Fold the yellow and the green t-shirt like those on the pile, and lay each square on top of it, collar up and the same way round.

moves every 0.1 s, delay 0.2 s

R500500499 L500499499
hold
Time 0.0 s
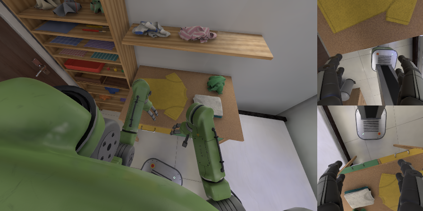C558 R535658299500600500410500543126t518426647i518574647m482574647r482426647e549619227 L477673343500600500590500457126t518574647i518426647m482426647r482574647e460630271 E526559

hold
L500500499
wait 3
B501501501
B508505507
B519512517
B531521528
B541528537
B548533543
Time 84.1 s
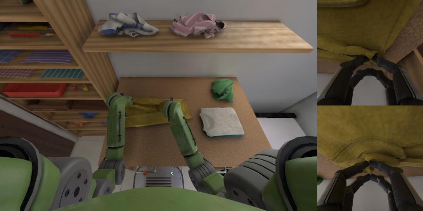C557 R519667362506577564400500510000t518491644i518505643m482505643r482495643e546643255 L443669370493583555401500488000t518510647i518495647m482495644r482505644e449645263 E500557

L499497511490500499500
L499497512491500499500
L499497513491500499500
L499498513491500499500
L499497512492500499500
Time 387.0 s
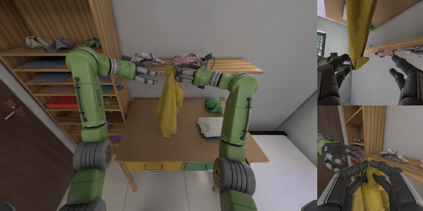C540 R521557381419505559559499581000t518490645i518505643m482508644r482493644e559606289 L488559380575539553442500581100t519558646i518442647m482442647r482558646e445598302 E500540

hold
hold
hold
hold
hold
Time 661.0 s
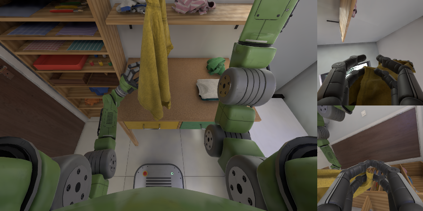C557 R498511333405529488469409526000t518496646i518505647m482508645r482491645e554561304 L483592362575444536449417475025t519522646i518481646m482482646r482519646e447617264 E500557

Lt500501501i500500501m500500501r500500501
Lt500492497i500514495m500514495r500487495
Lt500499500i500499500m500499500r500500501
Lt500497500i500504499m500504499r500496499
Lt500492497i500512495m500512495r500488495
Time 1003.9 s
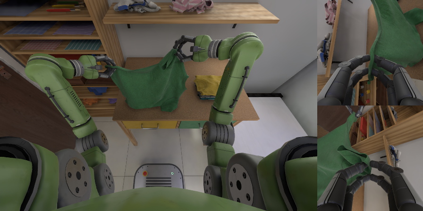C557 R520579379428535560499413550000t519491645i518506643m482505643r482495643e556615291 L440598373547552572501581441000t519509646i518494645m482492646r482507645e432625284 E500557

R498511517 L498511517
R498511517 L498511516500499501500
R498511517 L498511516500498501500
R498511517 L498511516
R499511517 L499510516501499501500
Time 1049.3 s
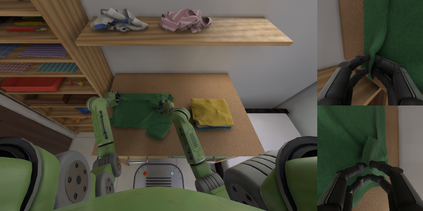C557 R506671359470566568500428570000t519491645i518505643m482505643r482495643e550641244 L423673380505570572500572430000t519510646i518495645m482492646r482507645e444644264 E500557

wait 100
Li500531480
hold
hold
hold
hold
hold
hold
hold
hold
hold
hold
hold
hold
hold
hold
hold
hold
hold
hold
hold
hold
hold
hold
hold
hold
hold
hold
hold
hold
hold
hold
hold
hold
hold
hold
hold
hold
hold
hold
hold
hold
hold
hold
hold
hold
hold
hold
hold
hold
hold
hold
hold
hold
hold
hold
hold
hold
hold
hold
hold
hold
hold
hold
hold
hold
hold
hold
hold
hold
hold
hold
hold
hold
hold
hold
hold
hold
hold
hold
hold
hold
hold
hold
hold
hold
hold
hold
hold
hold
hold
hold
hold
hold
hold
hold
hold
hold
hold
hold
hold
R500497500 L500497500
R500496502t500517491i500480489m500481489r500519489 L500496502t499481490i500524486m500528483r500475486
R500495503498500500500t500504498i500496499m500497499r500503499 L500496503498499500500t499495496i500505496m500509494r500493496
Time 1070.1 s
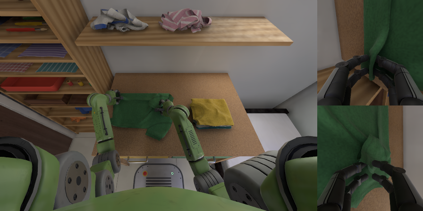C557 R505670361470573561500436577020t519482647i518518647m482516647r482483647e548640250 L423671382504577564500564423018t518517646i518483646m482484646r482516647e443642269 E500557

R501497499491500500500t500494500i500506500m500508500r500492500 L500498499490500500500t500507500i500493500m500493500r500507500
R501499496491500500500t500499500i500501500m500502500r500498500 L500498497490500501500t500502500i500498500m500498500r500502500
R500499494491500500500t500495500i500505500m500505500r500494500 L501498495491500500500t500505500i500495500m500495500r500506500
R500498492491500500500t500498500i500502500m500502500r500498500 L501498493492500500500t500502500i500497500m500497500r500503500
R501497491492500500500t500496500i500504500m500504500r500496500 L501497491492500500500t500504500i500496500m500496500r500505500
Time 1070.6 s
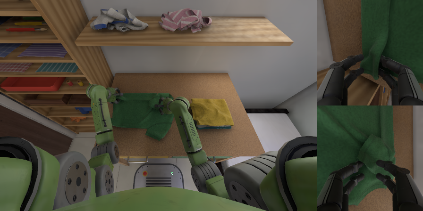C557 R505670359470581550500448585030t519477647i518523647m482523647r482477647e546638256 L423671381505585552501552415030t518523646i518477647m482477647r482522647e441639277 E500557

R501495490493500500500t500499500i500502500m500502500r500498500 L502495490493500500500r500503500
R501491490493500500500t500497500i500503500m500503500r500497500 L503490491494500500500t500503500i500497500m500497500r500503500
R500487491494500500500 L504486492494500500500
R500482494495500500500 L505481494494500500500i500499500
R501478495496500500500 L506478495495500500500
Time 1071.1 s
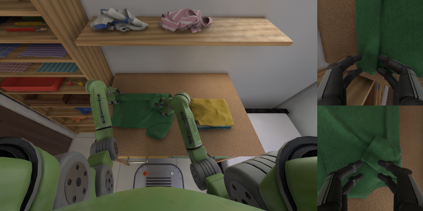C557 R506666354471588538500460592039t519472647i518527647m482527647r482473647e545635259 L424666376504591540501540408040t518528647i518472647m482472647r482528647e441636280 E500557

R506475498496500499500 L511476496496501500500
R509477500496500498500 L515477497496501500500
R507485501 L511485498
R503494500499500499500 L505494499
hold
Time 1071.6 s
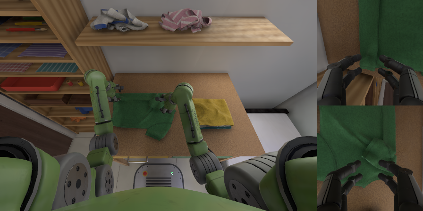C557 R508656354472590533499465594040t519472647i518528647m482528647r482472647e544630264 L429657375504594535500535406041t518528647i518472647m482472647r482528647e441631285 E500557

hold
hold
hold
hold
R501501499
hold
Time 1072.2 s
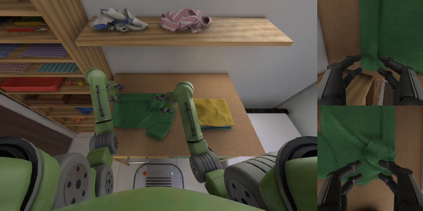C557 R508656354472590533499465594040t519472647i518528647m482528647r482472647e544630264 L429657375505594535500535406041t518528647i518472647m482472647r482528647e442630285 E500557

hold
R500499499
hold
B497500500
B486502500
B471504500
B457506500
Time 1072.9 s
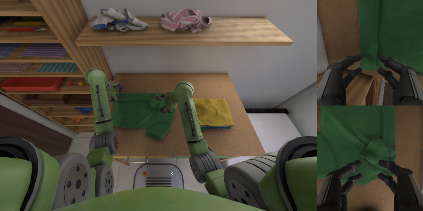C557 R508657353472590533499466594040t519472647i518528647m482528647r482472647e544630262 L429657374505594534500534406041t518528647i518472647m482472647r482528647e441630282 E500557

B447507501
B441508501
B441508501
B446508500
Re498505506 Le500503504 B455506500
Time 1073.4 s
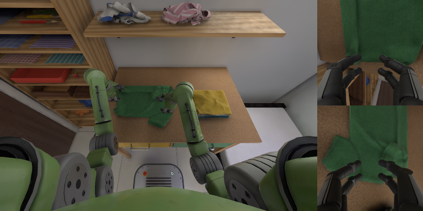C557 R508656353472590534499465594040t519472647i518528647m482528647r482472647e544630262 L429656374505594535500535406041t518528647i518472647m482472647r482528647e441631282 E500557

B467505500
B481503501
hold
hold
hold
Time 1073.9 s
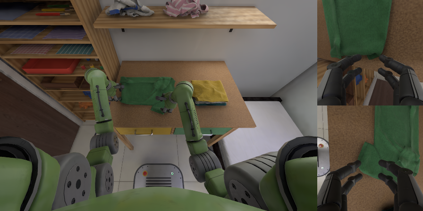C557 R508656355473590534499465594040t519472647i518528647m482528647r482472647e544631267 L429656376505594535500535406041t518528647i518472647m482472647r482528647e442631287 E500557

hold
hold
hold
hold
hold
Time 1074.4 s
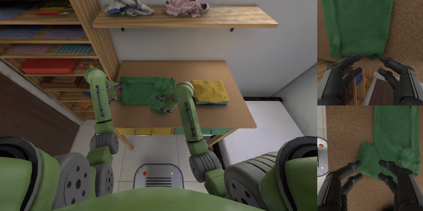C557 R508656353472590533499465594040t519472647i518528647m482528647r482472647e544630264 L429657374505594535500535406041t518528647i518472647m482472647r482528647e441631285 E500557

hold
hold
R499503499497503498500 L499502501497496501500i500501500m500501500r500498500
R498506499494506497500 L497505503494492501500t500498500m500502500r500499500
R497507500493507496500 L496507505493491502500t500496500i500505499m500505499r500494499
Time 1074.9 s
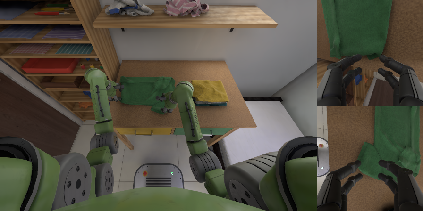C557 R508657354474591532500467594040t519472647i518528647m482528647r482472647e544630265 L429657375504594533502533406040t518528647i518472647m482472647r482528647e441631286 E500557

R497508501492507496500 L496507505493491502500t500498500i500502500m500502500r500499500
R497508501492507495500 L496507505493491502500t500498499i500504499m500504499r500496499
R497508500493506495500 L496507505493491502500t500499500i500500501m500500501r500499500
R497507499493506496500 L496507504492491502500t500500501r500501500
R497507499493507496500 L496506504493491502500t500501500m500499500r500501500
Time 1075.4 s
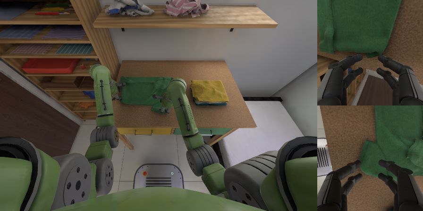C557 R507662354485596522510480597040t519472647i518528647m482528647r482472647e540627271 L426662378496598520517520404033t518525646i518476646m482476646r482523646e442626293 E500557

R497507500493507496500 L496506504493490502500t500499500
R498508501493507496500 L496507504493490502500i500502499m500502499
R497508501492507496500 L496507505493491502500t500495499i500507498m500507499r500494499
R497508500492507496500 L496507505493491502500t500499500i500502499m500501500r500499500
R497507500493506496500 L497506505493491501500t500498499i500504499m500503499r500496499
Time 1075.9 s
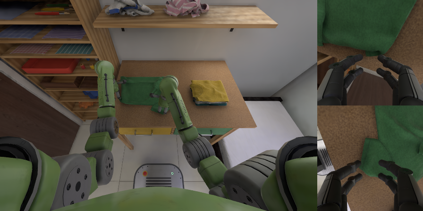C557 R505666354493599511521491597040t519472647i518528647m482528647r482472647e536623279 L424666380491599507532509406032t518524646i518476647m482476646r482524646e441620302 E500557

R498507500494506496500 L497506504494492501500t500501501i500498501m500498501r500501501
R499504499496504497500 L498503502496495501500
R500501499 Lr500502501
hold
hold
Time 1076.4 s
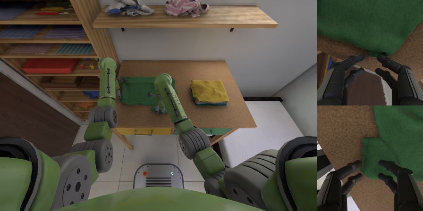C557 R504669354501600500530500596040t519472647i518528647m482528647r482472647e534619283 L422669382489599494543499410029t518523647i518478647m482477647r482522647e441615309 E500557

hold
hold
R497504494t500503499i500496499m500497499r500503499 L497504500
R495509489t500507498i500491498m500491498r500509498 L495509500
R496510490t500503499i500497499m500497499r500503499 L497510499
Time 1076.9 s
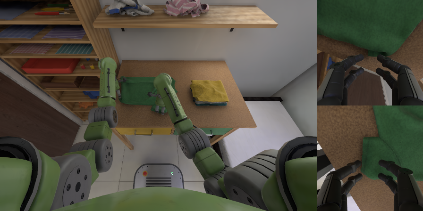C557 R504669354500600500530500596040t519472647i518528647m482528647r482472647e534620283 L422669382489599495543500410030t518523647i518477647m482477647r482523647e440615309 E500557

R499509495t500506499i500493498m500492498r500508498 L501508499
R500507499t500498501i500503501m500503501r500497501 L503506499
R501505500t500498501 L504505499
R501503500 L503503499
R501502499i500501500m500501500r500499500 L501501499t500499500i500501500m500501500r500499500
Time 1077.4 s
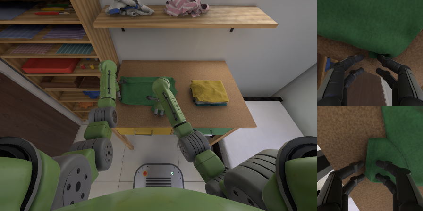C557 R502675351500600500529500596031t519476646i518523646m482523646r482477646e534622281 L421674382489599494543500410030t518523647i518477647m482477647r482523647e440617309 E500557

Rt500504499i500494499m500494499r500506499 L501500498t500495498i500506498m500506498r500494498
R501500500t500502500i500498500m500499500r500502500 Lt500497500i500502500m500502500r500498500
Rt500503499i500496499m500497499r500503499 L502499497t500497499i500504499m500504499r500496499
R501499501t500510497i500487496m500487496r500513496 Lt500492497i500511496m500512496r500489496
R502499501t500504501i500497501m500497501r500503501 L501499497t500497501i500503501m500503501r500497501
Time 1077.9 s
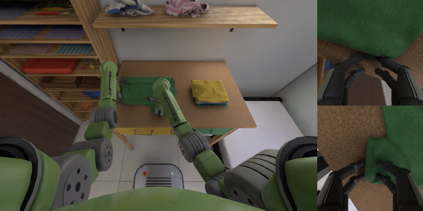C557 R503675352500600500529500596027t519478646i518521646m482522646r482479646e534622281 L422675382489599495543500410024t518520646i518480646m482480646r482520646e440617309 E500557

Ri500499502m500499502r500501502 L501499497t500496499i500505499m500505499r500495499
R501500500t500499502i500503502r500497502 L502499496t500503501i500496502m500497502r500503502
Rt500510496i500486495m500486495r500514495 L502499497t500497501i500502501m500502501r500498501
R501500500t500520491i500472487m500472487r500528487 L502499497t500492498i500511496m500511496r500489496
R501500501t500524488i500466481m500467481r500534481 Lt500482492i500525487m500525487r500475487
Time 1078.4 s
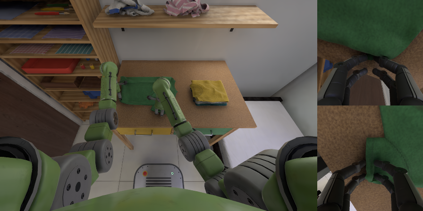C557 R503675352500600500529500596017t519483647i518516646m482517646r482483646e534622282 L422675380489599495543500410014t518515645i518485645m482486646r482514645e441618307 E500557

R501499501i500473484m500472484r500528484 L501499497t500477487i500533480m500533480r500467480
R501499501t500519490 L501499497t500480489i500528483m500526484r500474484
L502500497i500527484
R501499500t500520490m500472483r500528483 L502500497i500527484
hold
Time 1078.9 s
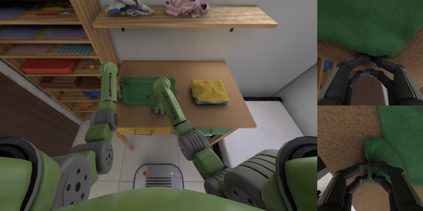C557 R503675353500600500529500596000t519491644i518506643m482508644r482492643e534622282 L423675380489599495543500410000t518508644i518493643m482495642r482505642e441618306 E500557

Ri500473483m500471483
R501500499t500520489i500472483r500529483 Li500528483
hold
Rm500471482
Rr500529482
Lm500526484
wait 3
L501498498
hold
hold
Lr500474484
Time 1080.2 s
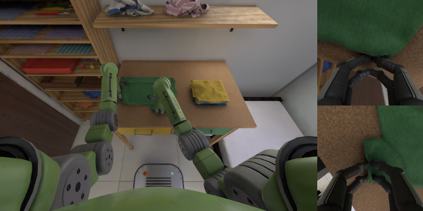C557 R503675353500600500529500596000t519492644i518507644m482508644r482492644e534622283 L423675379489599495543500410000t518508644i518493643m482495642r482505642e441619306 E500557

hold
hold
hold
hold
hold
hold
hold
hold
hold
hold
hold
hold
hold
hold
hold
hold
hold
hold
hold
hold
hold
hold
hold
hold
hold
hold
hold
hold
hold
hold
hold
hold
hold
hold
hold
hold
hold
hold
hold
hold
hold
hold
hold
hold
hold
Ri500471482
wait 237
R501498499 L499496496500501500500
R501496499 L497493493500503500500
R501496499 L496492490500504500500
R500496499 L497492489500505500500
R500496499 L498493489500506500500
R500496500 L499494489500507500500
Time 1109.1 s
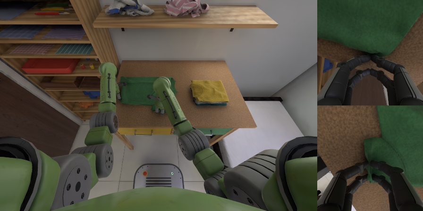C557 R503674353500600500529500596000t519491644i518507644m482508644r482492644e534621283 L422672376489599495539500408000t518508644i518494643m482495643r482505642e441620303 E500557

R501496500 L499495488500507500500
R501496499 L499496488500508500500
R501496499 L498496488500509500500
R500496499 L498497488499510500500
R500495500 L498497488499510500500
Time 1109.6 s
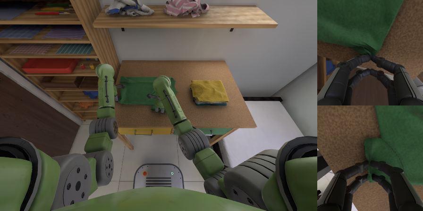C557 R503672353500600500529500596000t519491644i518507644m482508644r482492644e534621283 L421670371489599497526500404000t518508644i518494643m482495643r482505642e441623297 E500557

R501495500 L499497489500509500500
L499498492500506501500
L500499496
hold
R500499500
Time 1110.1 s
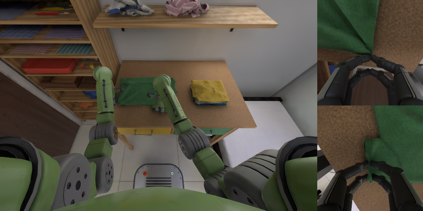C557 R503671354500600500529500596000t519491644i518507644m482508644r482492644e533620283 L419669366488599499512500401000t518508644i518494643m482495643r482505642e441625293 E500557

hold
hold
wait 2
R501500499
hold
hold
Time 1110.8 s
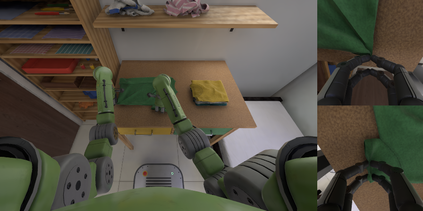C557 R503671354500600500529500596000t519491644i518507644m482508644r482492644e533620284 L419669366488599499512500401000t518508644i518494643m482495643r482505642e441625293 E500557

hold
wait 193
R500491502502499500500 L501497499500501501500
R500483505505497499500 L502495500500502502500
R500479506507497498500 L502493500500502502500
R500481507507497498500 L501493500500502503500
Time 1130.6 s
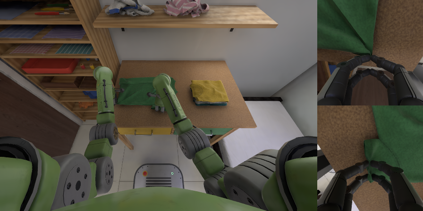C557 R503667355501600504528496596000t519492644i518507644m482508644r482492644e533619283 L420668366486599499511500401000t518508644i518494643m482495643r482505642e442625293 E500557

R500481509506496498500m500470482 L501494500
R500482509506496499500 L502495501500501503500
R500483510506496499500 L502495501500502503500
R500485511506496499500 L501495501501502503500
R500484512506495499500 L501495501501501502500
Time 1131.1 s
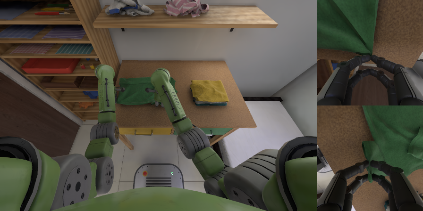C557 R503658361503599515521485597000t519492644i518507644m482508644r482492644e532618284 L420666367482598499508500400000t518508644i518494643m482495643r482505642e443624294 E500557

R500485512506495499500 L502496500501501502500
R500486514507495499500 L502496500502501503500
R501487515507495499500 L501496501502501503500
R501487515506495499500 L501496501502501503500
R501488515506496499500 L501496501
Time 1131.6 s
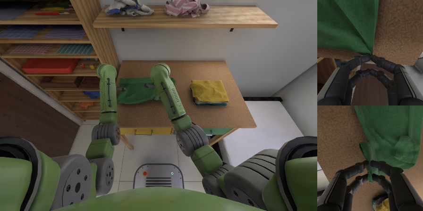C557 R503651369503596526512473596000t519492644i518507644m482508644r482492644e531617286 L420664368477597502506503400000t518508644i518494643m482495643r482505642e444625293 E500557

R501492510 L502498500501500501500
R501497503502499500500 L501498499
hold
hold
hold
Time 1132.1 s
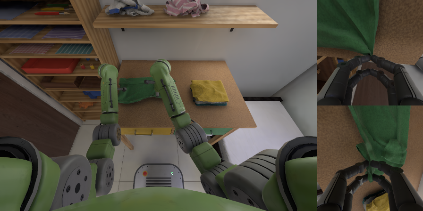C557 R503648373503595532508468594000t519492644i518507644m482508644r482492644e531617288 L420663368475597504505505400000t518508644i518494643m482495643r482505642e445626293 E500557

hold
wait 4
B502500500
B509500500
B521500500
B533499500
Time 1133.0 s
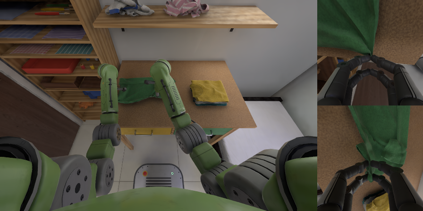C557 R503647374503595532508468594000t519492644i518507644m482508644r482492644e531617289 L420663369475597504505505400000t518508644i518494643m482495643r482505642e444626294 E500557

B542499500
B546499500
B545499500
B540499500
B531500500
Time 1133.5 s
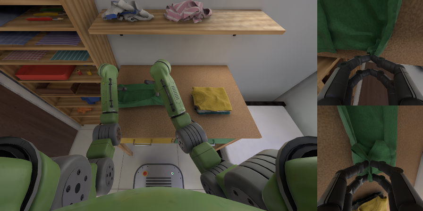C557 R503648373503595531508469595000t519492644i518507644m482508644r482492644e531617287 L420664368475597503505505400000t518508644i518494643m482495643r482505642e444625292 E500557

B519500500
hold
Re498503506 Le500503504
hold
hold
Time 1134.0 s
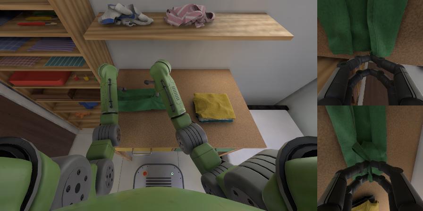C557 R503648372503595532508468594000t519492644i518507644m482508644r482492644e531617287 L420663368475597504505505400000t518508644i518494643m482495643r482505642e445626292 E500557

hold
hold
hold
hold
hold
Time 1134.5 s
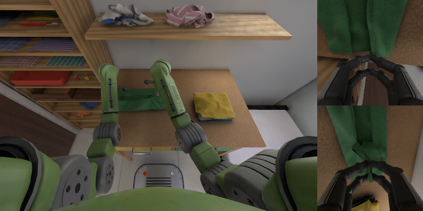C557 R503648373503595531508468595000t519492644i518507644m482508644r482492644e531617287 L420663368475597503505505400000t518508644i518494643m482495643r482505642e444626293 E500557

hold
hold
hold
hold
hold
